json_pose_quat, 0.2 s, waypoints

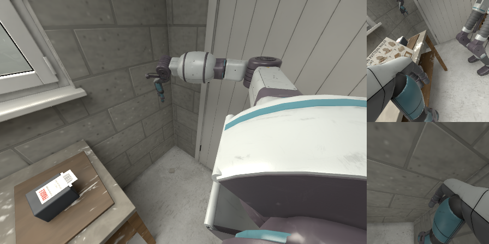R 623 -763 965, 0 0 -100, 69 -72 0, 46, tips 20 13 152, 21 103 153, 8 55 93. L 479 573 877, 0 0 -100, -15 99 0, 70, tips 21 -13 153, 30 -104 155, 6 -104 155. Base. Head -68 38. Camera 179 -81 1368, 30 -73 -62, -93 -37 0
{"right": {"position": [0.623, -0.763, 0.965], "rotation": [0.001, -0.927, -0.374, 0.001], "gripper": 0.046, "thumb": [0.020, 0.013, 0.152], "index": [0.021, 0.103, 0.153], "middle": [0.008, 0.055, 0.093]}, "left": {"position": [0.479, 0.573, 0.877], "rotation": [0.001, 0.074, -0.997, -0.002], "gripper": 0.070, "thumb": [0.021, -0.013, 0.153], "index": [0.030, -0.104, 0.155], "middle": [0.006, -0.104, 0.155]}, "base": [0.000, 0.000, 0.000], "head": [-1.187, 0.663]}

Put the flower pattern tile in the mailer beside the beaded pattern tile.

{"right": {"position": [0.623, -0.762, 0.965], "rotation": [0.001, -0.927, -0.374, 0.002]}, "left": {"position": [0.479, 0.573, 0.876]}, "base": [-0.003, -0.014, -0.001], "head": [-1.185, 0.663]}
